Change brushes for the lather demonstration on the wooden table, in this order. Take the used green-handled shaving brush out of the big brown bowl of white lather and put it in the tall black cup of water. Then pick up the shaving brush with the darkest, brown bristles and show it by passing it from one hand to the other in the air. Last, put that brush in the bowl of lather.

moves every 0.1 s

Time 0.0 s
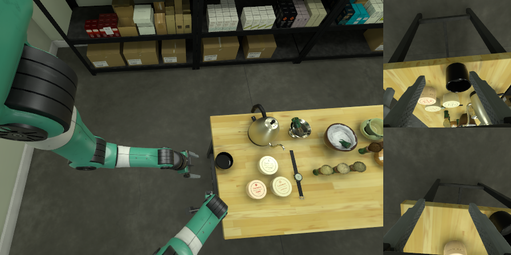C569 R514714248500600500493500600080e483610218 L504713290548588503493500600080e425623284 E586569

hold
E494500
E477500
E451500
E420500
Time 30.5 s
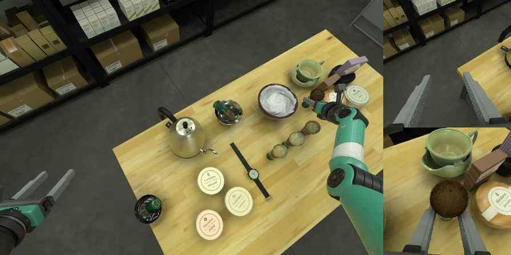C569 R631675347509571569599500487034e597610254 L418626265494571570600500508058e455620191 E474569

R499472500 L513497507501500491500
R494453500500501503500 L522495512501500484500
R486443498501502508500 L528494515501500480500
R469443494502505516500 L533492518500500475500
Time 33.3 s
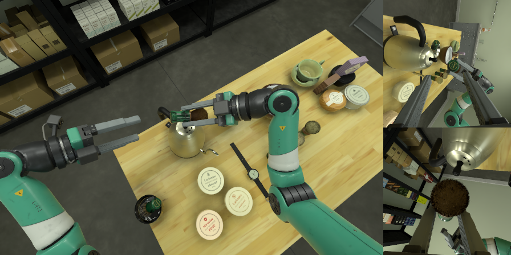C569 R496620301412548504508523403034e564619248 L472612291579541545525411537058e451605214 E474569

R446497476474495505500
R464499483482497503500
R480499490
hold
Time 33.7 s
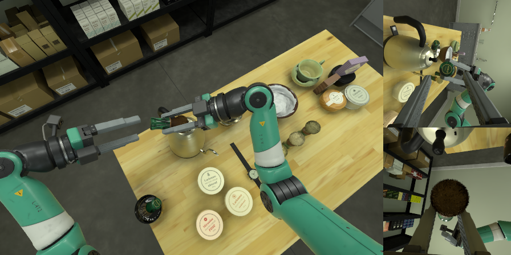C569 R485620296411545492511504401034e559617250 L471612291579541545525411537058e451605214 E474569

hold
hold
hold
hold
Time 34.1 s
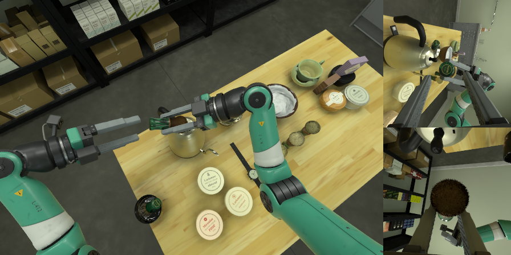C569 R485620296411544492511504401034e559617250 L471612291579541545525411537058e451605214 E474569

hold
hold
L509505505
L517510510
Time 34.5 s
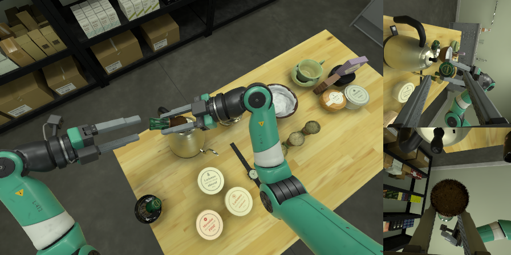C569 R485620296411544492511504401034e559617250 L472612291579541545525411537058e451605214 E474569

L525514514499500499500
R500500501 L527514515
L524512513
L519510511
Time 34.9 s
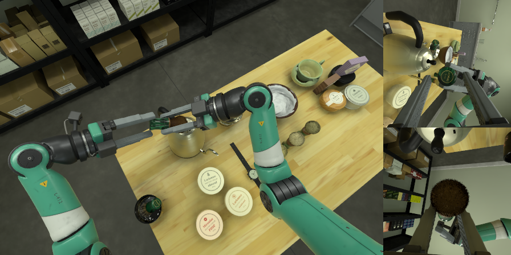C569 R485620296411544492511504401034e558617250 L480616295580541545524411538058e456605216 E474569

L513506507
hold
hold
L501501501500500500460
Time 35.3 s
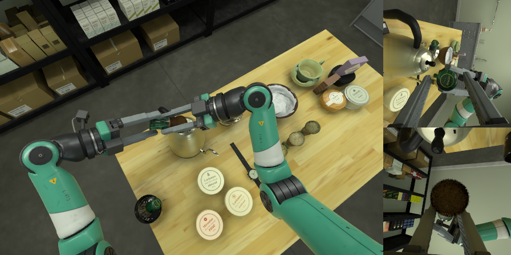C569 R485620296411544492511504401034e558617250 L483618297580541545524411538058e457606216 E474569

L500500500500500500460
L500500500500500500460
L500500500500500500469
hold
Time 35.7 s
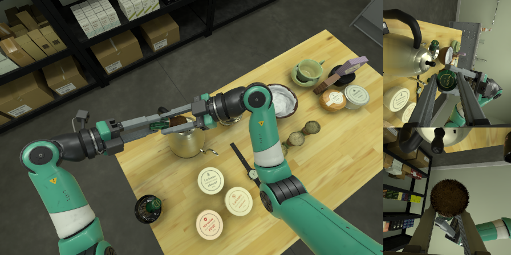C569 R485620296411544492511504401034e558617250 L483618297580541545524411538033e457606216 E474569

hold
hold
hold
R500499500500500500536
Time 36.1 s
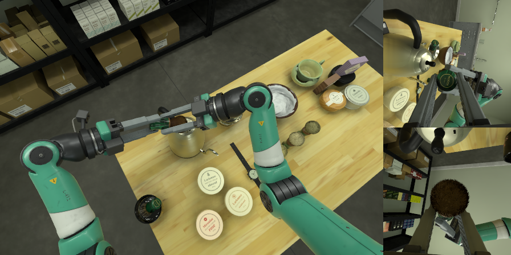C569 R485620296411545492511504401034e558617250 L483618297580541545524411538033e457606216 E474569

hold
hold
hold
hold
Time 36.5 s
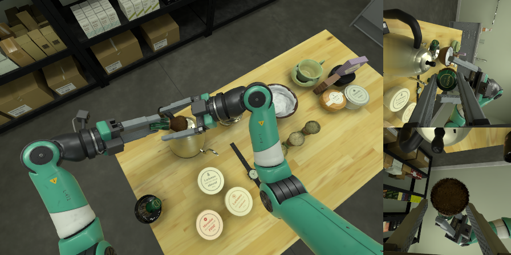C569 R485620296411545492511504401070e558617250 L483618297580541545524411538033e457606216 E474569

hold
hold
hold
hold
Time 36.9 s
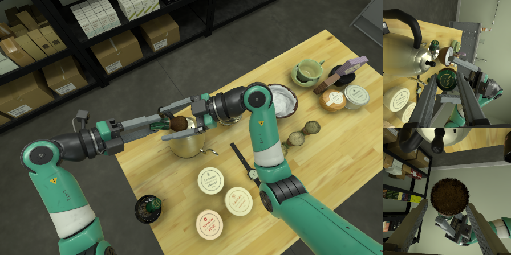C569 R485620296411544492511504401070e558617250 L483618297580541545524411538033e457606216 E474569

R512494501 L492497499
R526488503501500500500 L484495499501500501500
R542482506506498500500 L475494500503500505500
R550481508512497499500 L471495502506501509500
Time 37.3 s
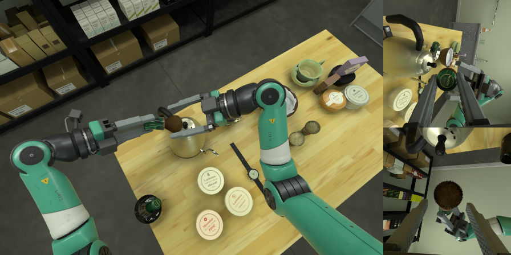C569 R493616297411545493511506401070e561617251 L478617297579542545526411537033e455605217 E474569

R547487511523493497500 L471498505510501515500
R539495512532491496500 L472500508513502520500
R529502513539488494500 L473501510515502524500
R524506514542487493500 L474502511515503526500
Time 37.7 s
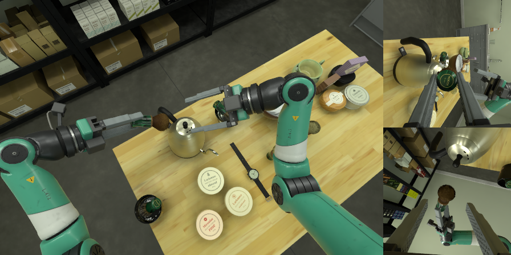C569 R505614301413550500521537409070e566616252 L469617299570551550545414524033e453602218 E474569

R521508514543486491500 L474503512515504527500
R520509515543485490500 L474503512515504527500
R520509514542484489500 L474503512514505527500
R520509514541483488500 L474502511513505527500
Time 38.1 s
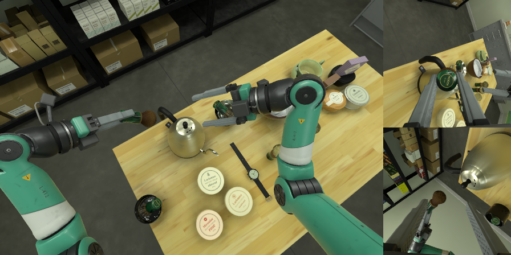C569 R511617305418556511539569439070e568617251 L461618303557561556568428509033e452601219 E474569

R520509514541483486500 L474502511512505528500
R520509515540483485500 L473501512512505528500
R520509514540482484500 L473501512511505528500
R520508514539482483500 L473500511511506528500
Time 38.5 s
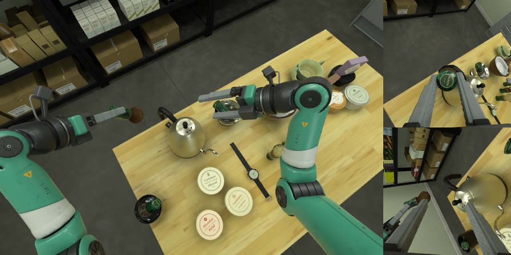C569 R516619309423561520556579474070e569618250 L454618306543567560585447498033e453600220 E474569

R520508514538481482500 L473500511510506529500
R520508514537480480500 L474500511509506529500
R521509514536480479500 L475500510508506528500
R521508515535479478500 L477500510507506526500
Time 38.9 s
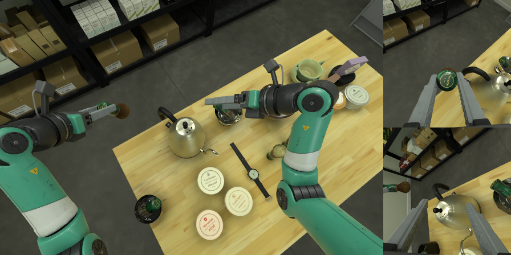C569 R523622314432566532573564522070e569619249 L446618309524571566597479487033e454600220 E474569

R521508514534479477500 L479500508505505522500
R521508514534479476500 L483500506504504518500
R521507514532479475500 L488499504503503512500
R521507513530479475500 L494499502502502507500
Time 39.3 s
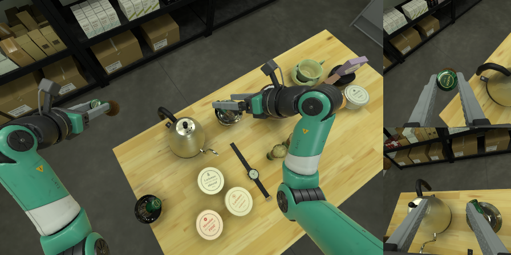C569 R530625318441569541576531557070e570620247 L440618311514572568598498482033e455600221 E474569

R519507512526481477500
R516506510522484480500 L499500501
R510504507515489486500
hold
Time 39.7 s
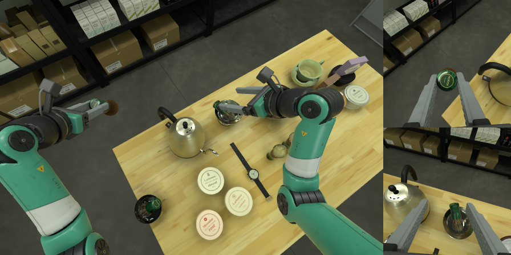C569 R534626321448571548569502573070e570620246 L440618312513572568598500481033e455600221 E474569

R502500501
hold
hold
hold
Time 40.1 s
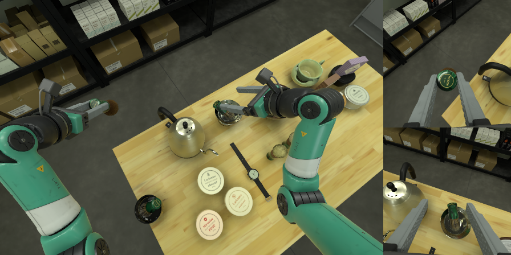C569 R535626321448571548568499573070e570621246 L440618312513572568598500481033e455600221 E474569

hold
B500500496
B501501489
B502501479
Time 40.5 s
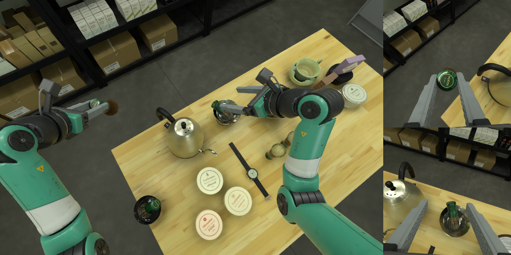C569 R535626321449571549568499573070e570621246 L441618312514572568598500481033e455600221 E474569

B502502469
B503502458
B503503449
B504503441
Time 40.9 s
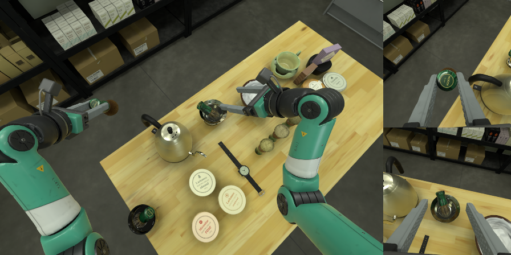C569 R533627323449571549568499573070e567621249 L438619315513572568598500481033e452601222 E474569

B505503434
B506503428
R500500501 B506503422
B506504417
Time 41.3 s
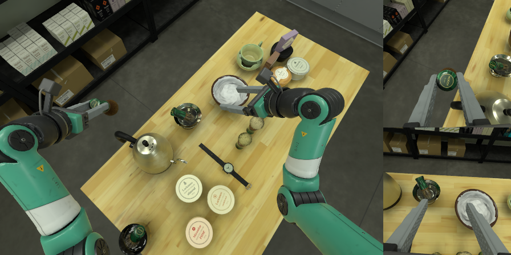C568 R532626326450571550570500571070e564621251 L437618320515572568598500478033e449600226 E474569

B506504414
B507504412
B507504411
B507504411
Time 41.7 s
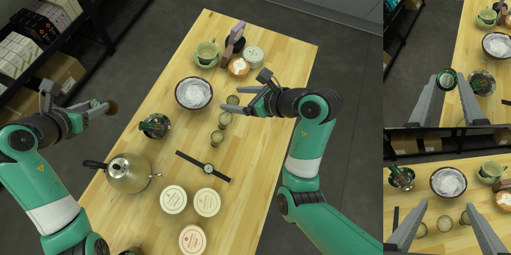C569 R529628324449571549569500572070e563622248 L434620316514572568598500480033e448602225 E474569

B506504413
B506504416
B506504420
B506504425
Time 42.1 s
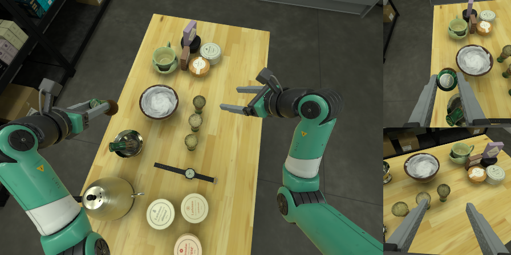C568 R535625325450571550570500572070e567620250 L440617318515572568598500479033e452599225 E474569

B505503432
B504503439
B504503446
B503502455
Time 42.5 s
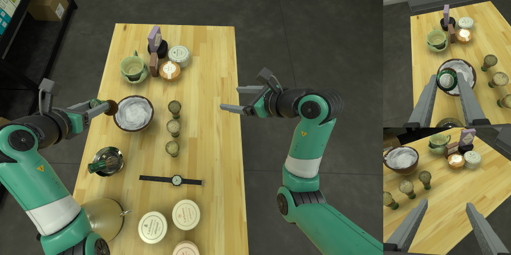C569 R532628321449571549569500573070e565622246 L437620313514572568598500480033e451601221 E474569

B503502464
B502501474
B501501484
hold
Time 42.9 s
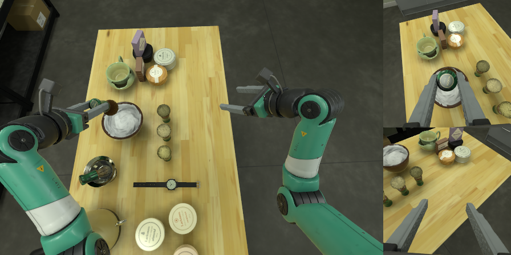C569 R529628324448571548568499573070e564622249 L434620315513572568598500482033e449601224 E474569

hold
hold
hold
hold
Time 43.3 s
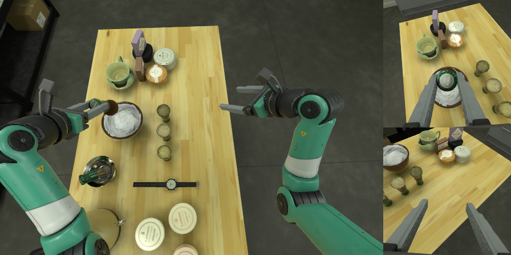C569 R528628324448571548568499573070e564622249 L434620315513572568598500482033e449601224 E474569

hold
hold
hold
hold
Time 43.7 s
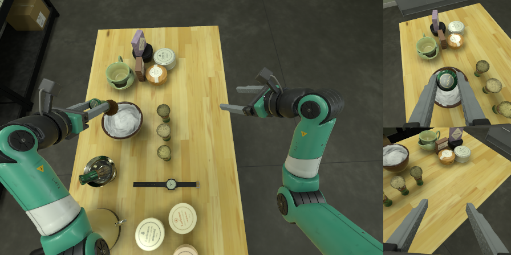C569 R528628324448571548568499573070e564622249 L434620315513572568598500482033e449601224 E474569

hold
hold
hold
hold
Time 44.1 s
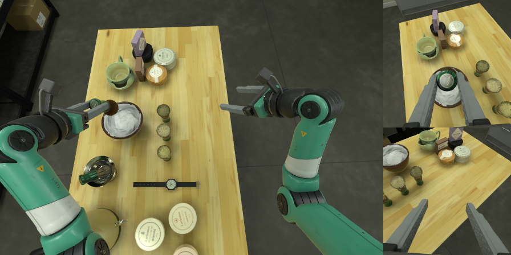C569 R528628324448571548568499573070e564622249 L434620315513572568598500482033e449601224 E474569

hold
hold
hold
hold
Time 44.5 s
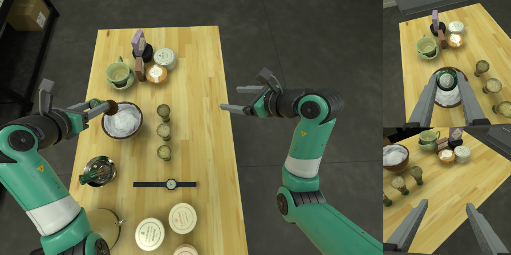C569 R528628324448571548568499573070e564622249 L434620315513572568598500482033e449601224 E474569

hold
hold
hold
hold
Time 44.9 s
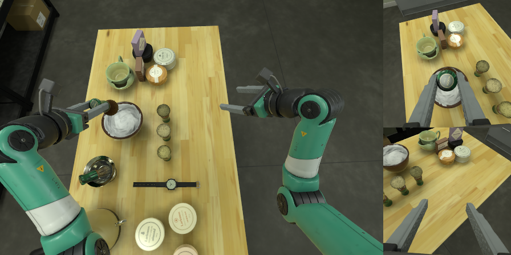C569 R528628324448571548568499573070e564622249 L434620315513572568598500482033e449601224 E474569

hold
hold
hold
L498511499
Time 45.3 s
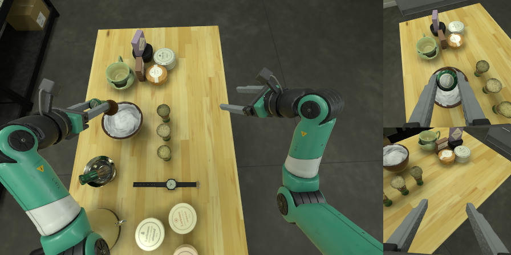C569 R528628324448571548568499573070e564622249 L434620315513572568598500482033e449601224 E474569

L496524498500499500500
L496539497
L496549497500498500500
L497557498
